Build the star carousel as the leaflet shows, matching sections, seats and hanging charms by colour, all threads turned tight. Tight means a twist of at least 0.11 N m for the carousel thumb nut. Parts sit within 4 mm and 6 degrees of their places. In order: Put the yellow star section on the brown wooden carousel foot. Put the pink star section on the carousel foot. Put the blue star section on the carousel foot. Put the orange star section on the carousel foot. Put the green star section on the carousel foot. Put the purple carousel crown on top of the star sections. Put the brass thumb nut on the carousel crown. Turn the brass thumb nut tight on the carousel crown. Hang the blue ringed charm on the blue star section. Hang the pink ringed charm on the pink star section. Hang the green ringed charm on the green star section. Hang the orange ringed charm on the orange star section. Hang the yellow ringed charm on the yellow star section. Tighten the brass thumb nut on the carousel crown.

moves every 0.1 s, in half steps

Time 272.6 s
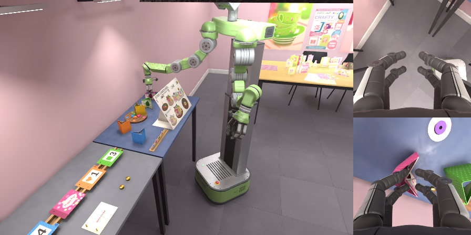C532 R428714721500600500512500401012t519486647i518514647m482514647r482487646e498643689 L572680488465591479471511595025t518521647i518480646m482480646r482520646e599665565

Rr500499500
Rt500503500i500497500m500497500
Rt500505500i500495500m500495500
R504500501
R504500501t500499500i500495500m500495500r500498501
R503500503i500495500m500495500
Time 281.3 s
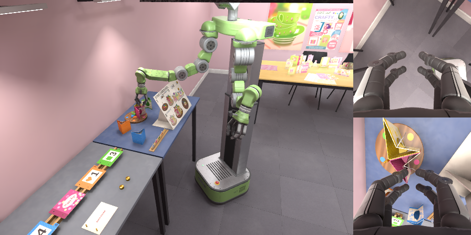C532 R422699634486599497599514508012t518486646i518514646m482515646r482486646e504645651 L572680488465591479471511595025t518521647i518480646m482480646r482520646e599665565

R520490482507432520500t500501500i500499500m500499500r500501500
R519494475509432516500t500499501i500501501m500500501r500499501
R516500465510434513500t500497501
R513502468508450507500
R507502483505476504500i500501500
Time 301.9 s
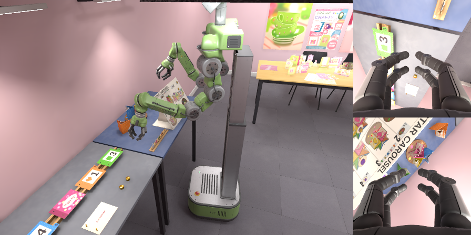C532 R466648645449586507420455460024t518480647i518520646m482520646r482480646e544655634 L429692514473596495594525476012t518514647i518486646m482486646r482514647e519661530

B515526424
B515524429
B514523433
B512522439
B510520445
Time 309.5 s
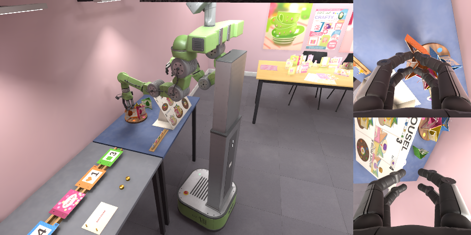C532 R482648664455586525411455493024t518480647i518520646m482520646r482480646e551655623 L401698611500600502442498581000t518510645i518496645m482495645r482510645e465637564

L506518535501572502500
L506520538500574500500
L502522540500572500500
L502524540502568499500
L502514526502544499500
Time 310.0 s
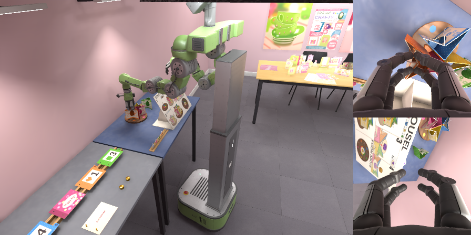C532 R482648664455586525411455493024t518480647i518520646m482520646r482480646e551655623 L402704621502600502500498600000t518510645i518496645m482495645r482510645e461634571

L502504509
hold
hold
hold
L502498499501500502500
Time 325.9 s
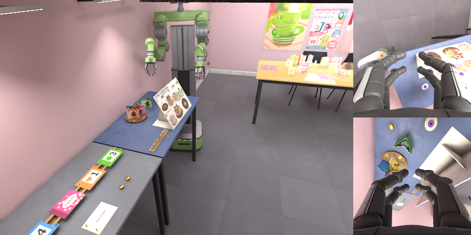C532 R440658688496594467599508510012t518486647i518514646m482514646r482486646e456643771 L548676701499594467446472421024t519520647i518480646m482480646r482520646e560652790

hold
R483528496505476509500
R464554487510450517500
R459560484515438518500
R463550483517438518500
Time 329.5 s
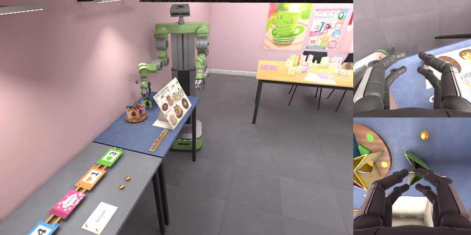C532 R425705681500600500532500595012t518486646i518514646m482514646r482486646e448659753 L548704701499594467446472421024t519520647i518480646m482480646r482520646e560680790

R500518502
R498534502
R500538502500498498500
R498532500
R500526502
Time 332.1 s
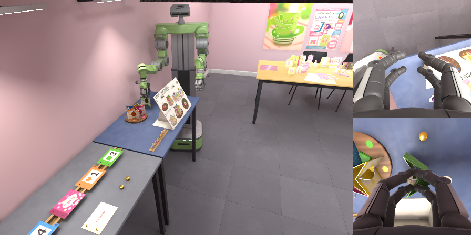C532 R422705681499600498544502590000t518496646i518510645m482511645r482496645e447661754 L548704701499594467446472421024t519520647i518480646m482480646r482520646e560680790

R458414492491562505500
R454418490492570503500
R450422491492572501500
R450430491494572501500
R450442491494570499500
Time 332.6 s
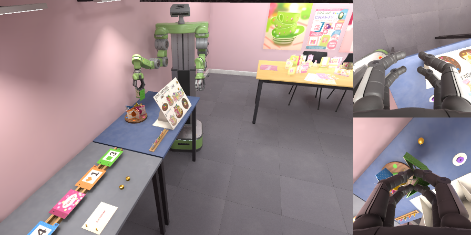C532 R410685678494600494588508547000t518496646i518510645m482511645r482496645e442653749 L548704701499594467446472421024t519520647i518480646m482480646r482520646e560680790

R450452489495570497500
R450462489497572496500
R450466489497572496500
R452474487497570496500
R453482485497570496500
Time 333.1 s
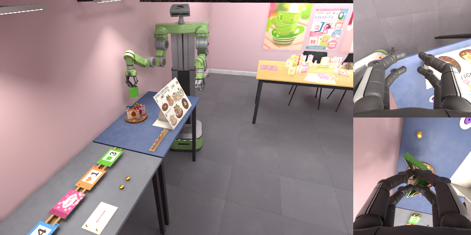C532 R397677674494600495599505485000t518496646i518510645m482511645r482496645e434646741 L548704701499594467446472421024t519520647i518480646m482480646r482520646e560680790

R459500482497572496500
R464518477499572496500
R472542472499572496500
R481558466499568496500
R495566466499554496500 L502500502
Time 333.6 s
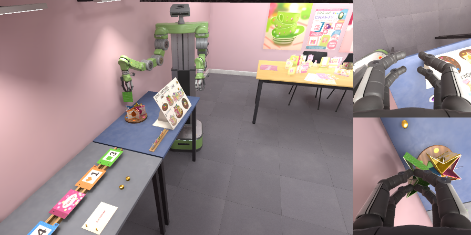C532 R389686667497600499571502430000t518496646i518510645m482510645r482496645e426651731 L547704701499594467446472421024t519520647i518480646m482480646r482520646e560680790

R506562471497536496500
R513558478497524496500
R516556482498518498500
R518552481498514498500
R516548484498512498500
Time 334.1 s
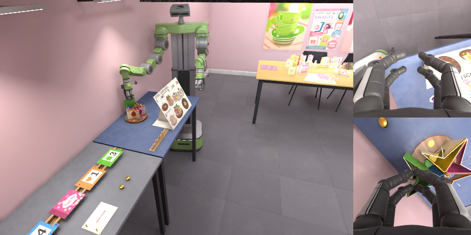C532 R392701661499600499556500417000t518496646i518510645m482511645r482496645e426658728 L548704701499594467446472421024t519520647i518480646m482480646r482520646e560680790

R511530490
R506512497498504500500
hold
Re502472502
Re500470502
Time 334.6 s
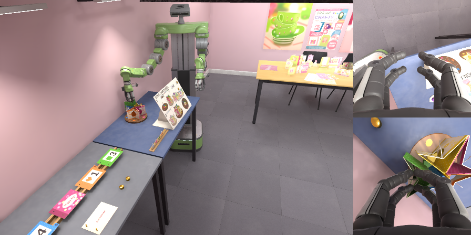C532 R392704659499600498554499416000t518496646i518510645m482510645r482496645e427660727 L548704701499594467446472421024t519520647i518480646m482480646r482520646e560680790

Re500470502
hold
R503496504
Re502470502
Re500470502
Re500468502
Re500468502
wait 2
R507504491500498498500
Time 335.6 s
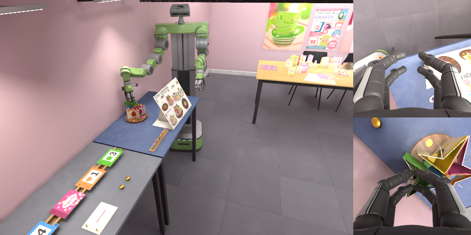C532 R392704660499600498554499416000t518496646i518510645m482510645r482496645e427660728 L548704701499594467446472421024t519520647i518480646m482480646r482520646e560680790

R514508482
R515510478
R514508482500498500500
R510506486
R509506491
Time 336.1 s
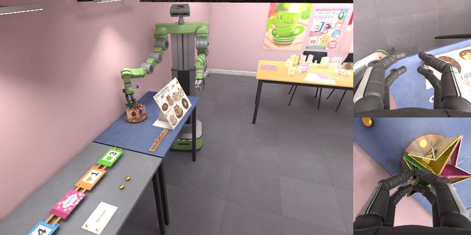C532 R395707654501600499555499417000t518496646i518510645m482511645r482496645e428657724 L548704701499594467446472421024t519520647i518480646m482480646r482520646e560680790

R506508497
R504508501
R503510504
R502510502
R500506502
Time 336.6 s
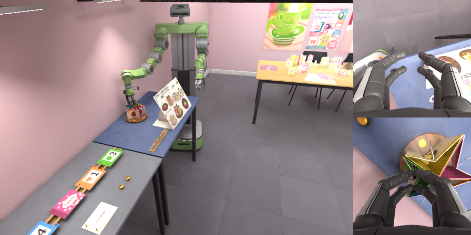C532 R396710654501600499555498417000t518496646i518510645m482510645r482496645e428657724 L548704701499594467446472421024t519520647i518480646m482480646r482520646e560680790

hold
hold
hold
R501496504t500504498i500495498m500495498r500504498
R501496506t500501500i500499500m500499500r500501500
R501494506t500499500i500501500m500501500r500499500
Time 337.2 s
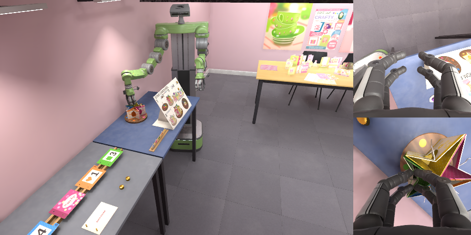C532 R395710654501600498555498417000t518495646i518511646m482511645r482495645e428657724 L548704701499594467446472421024t519520647i518480646m482480646r482520646e560680790

R501496506t500498500i500502500m500502500r500498500
R499496506t500498500i500502500m500502500r500498500
R499496506t500497500i500503500m500503500r500497500
R499494506t500488500i500510500m500510500r500490500
Rt500487500i500513500m500514500r500488500
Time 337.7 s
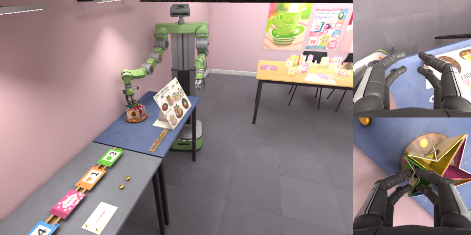C532 R395709655501600498555498417014t518488646i518517646m482517645r482489645e428658725 L548704701499594467446472421024t519520647i518480646m482480646r482520646e560680790

R501492504i500514500m500514500r500489501
R503488504i500505501m500505501
R502484502i500500501
R504478501
R502464502i500498501m500498501
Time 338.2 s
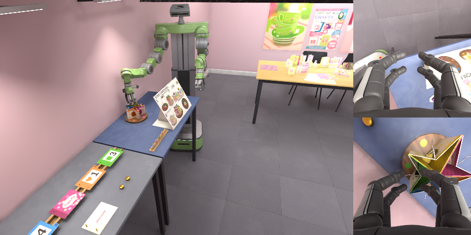C532 R395706655501600498555498417028t518480646i518524647m482525646r482481646e428657725 L548704701499594467446472421024t519520647i518480646m482480646r482520646e560680790

R502454502i500497500m500497500
R502464502i500496500m500495500
hold
hold
hold
hold
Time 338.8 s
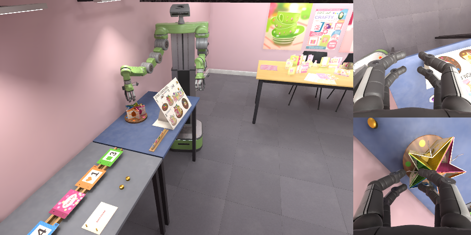C532 R395701655501600498555498417024t518480646i518520647m482520646r482481646e427655724 L548704701499594467446472421024t519520647i518480646m482480646r482520646e560680790

Rt500492503i500508503m500508503r500492503
Rt500475505i500525505m500525505r500474505
Rt500459503i500543502m500543502r500457502
Rt500458499i500546498m500545498r500454498
Rt500467495i500533495m500533495r500467495
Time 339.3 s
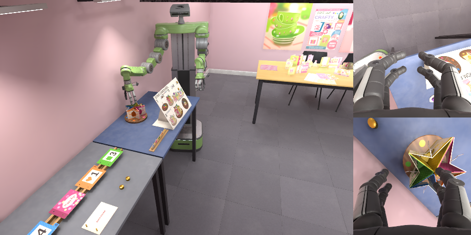C532 R395701655501600498555498417110t518437650i518564650m482563650r482437650e427655724 L548704701499594467446472421024t519520647i518480646m482480646r482520646e560680790

hold
hold
hold
Rt500501500r500499500
R505498505498500500500t500507500i500498500m500497500r500503500
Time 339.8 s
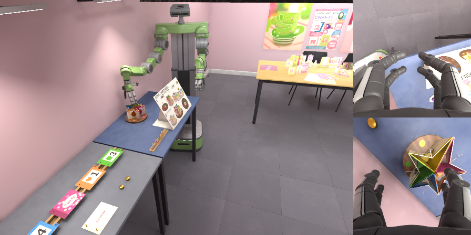C532 R395701655501600498555498417126t518426646i518574647m482574647r482426646e427655724 L548704701499594467446472421024t519520647i518480646m482480646r482520646e560680790

R525494523488492504500t500514500i500492500m500492500r500509500
R547492544477484507500i500488500m500488500r500512500
R565492557471478510500t500510500i500489500m500489500r500512500
R582498563474468514500t500506500i500490500m500489500r500511500
R596510563476458518500t500505500i500489500m500489500r500512500
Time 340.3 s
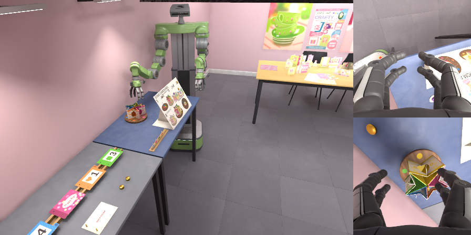C532 R409700666494597477571488431100t518442647i518559647m482558647r482443647e437675739 L548704702499594467446472421024t519520647i518480646m482480646r482520646e560680790

R603524558485448520500t500504500i500489500m500489500r500512500
R602534552495444521500t500505500i500490500m500489500r500512500
R600542548503442522500t500506500i500489498m500489497r500512495
R598548549511440519500t500508500i500489494m500489493r500512490
R593550553516440514500t500508500i500488489m500488487r500512485
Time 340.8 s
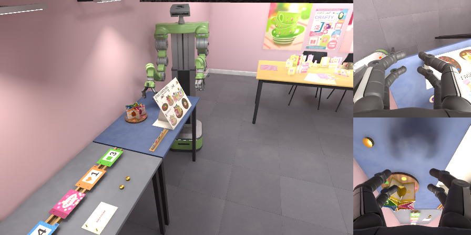C532 R435710679490596472597502474074t518451647i518541644m482540643r482462640e453690759 L548704701499594467446472421024t519520647i518480646m482480646r482520646e560680790

R587552558522442511500t500509496i500488485m500488486r500511488
R580552561525446506500t500509493i500489489m500489490r500509493
R574550562527450502500t500509490i500491493m500497495r500503497
R561544560526458496500t500511487i500497498m500497499r500503499
R548536554523464495500t500511491i500497500m500497500
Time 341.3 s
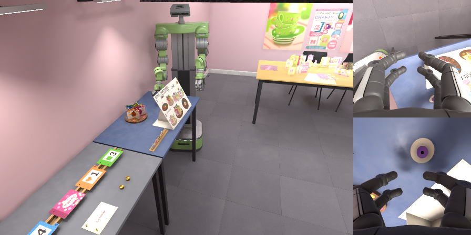C532 R453722694496599490598506519045t518467634i518528630m482529631r482472630e459692770 L548704701499594467446472421024t519520647i518480646m482480646r482520646e560680790

R539530549521472493500t500509494i500499500m500497500r500502500
R532524542517478493500t500499504i500496499m500496499r500504499
R518514526510488497500t500493504i500499500m500499500r500501500
R506506511t500499499
Rt500503496
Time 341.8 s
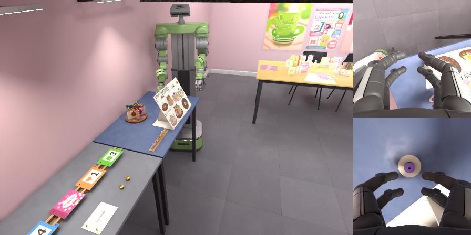C532 R459727702499600500595501532041t518468633i518526631m482526631r482474630e460691774 L548704701499594467446472421024t519520647i518480646m482480646r482520646e560680790

Ri500501500
hold
Rt500503499
hold
Rt500502500
R500500500
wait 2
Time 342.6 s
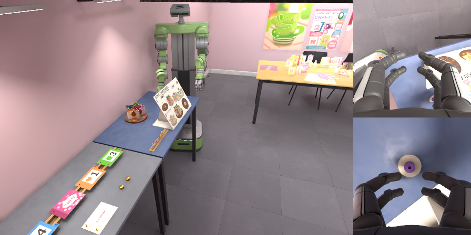C532 R459727701499600500595501532037t518474631i518526631m482526631r482474630e460691774 L548704701499594467446472421024t519520647i518480646m482480646r482520646e560680790

hold
R496518501
R492540499e499514504
R492544499
R494534501500500498500
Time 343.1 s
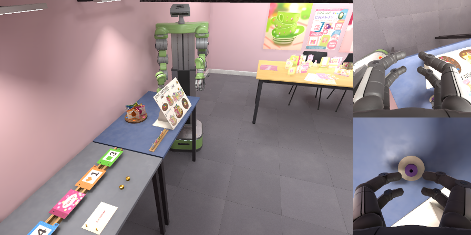C532 R458733701500600500595500532037t518474631i518526631m482526631r482474630e460693774 L548704701499594467446472421024t519520647i518480646m482480646r482520646e560680790

R498526500
R500522502
R500512502
hold
hold
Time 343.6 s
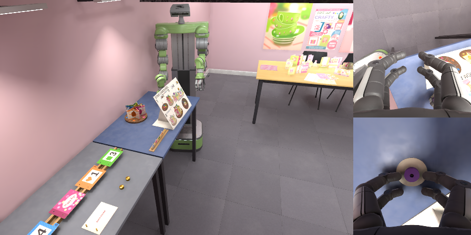C532 R457738701500600500595500532037t518474631i518526631m482526631r482474630e460695775 L548704701499594467446472421024t519520647i518480646m482480646r482520646e560680790

hold
Rt500505500i500495500m500495500r500505500
hold
Ri500495500m500495500
Rt500503500i500495500m500495500r500505500
Ri500495500m500495500r500505500
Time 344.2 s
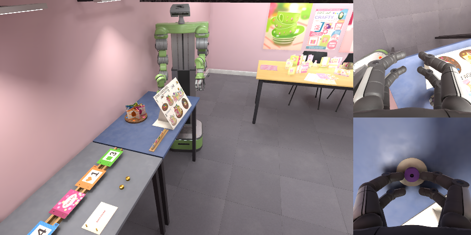C532 R457738701500600500595500532025t518479631i518520631m482520631r482480630e460695775 L548704701499594467446472421024t519520647i518480646m482480646r482520646e560680790

Rt500502500i500495500m500495500
Rt500498500i500499500m500495500r500505500
Ri500501500m500495500r500505500
Rm500495500
Rm500495500r500505500
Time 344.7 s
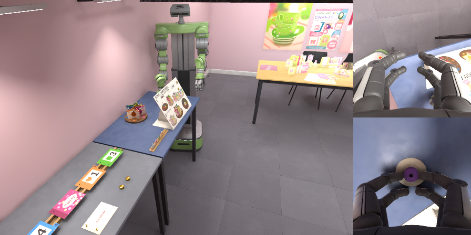C532 R457738701500600500595500532026t518478631i518520631m482513631r482487630e460695775 L548704701499594467446472421024t519520647i518480646m482480646r482520646e560680790

Rm500495500r500505500
Rm500495500r500505500
Rm500495500r500505500
Rm500495500r500505500
Rt500503500i500499500m500498500r500502500
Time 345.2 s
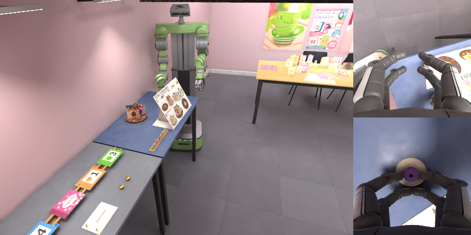C532 R457738701500600500595500532026t518478631i518520631m482507631r482493631e460695775 L548704701499594467446472421024t519520647i518480646m482480646r482520646e560680790

Rt500507498i500495498m500496497r500503498
Rt500510497i500490496m500492495r500507495
Rt500510496i500487494m500489493r500510493
Rm500490494
Ri500487494m500490494
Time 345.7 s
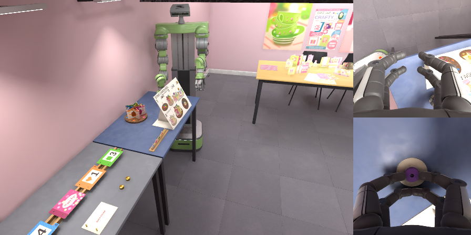C532 R457738701500600500595500532021t518482631i518519630m482505630r482494630e460695775 L548704701499594467446472421024t519520647i518480646m482480646r482520646e560680790

hold
hold
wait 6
R503474504500498500500
R507448507500496502500
R517426518498490502500
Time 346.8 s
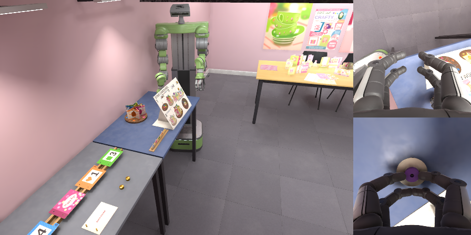C532 R458733701500600500594500534020t518482631i518518630m482505630r482494630e460693775 L548704701499594467446472421024t519520647i518480646m482480646r482520646e560680790

R526422527499486504500
R528426528499484504500
R524438523501486504500
R514464514
Re500464514
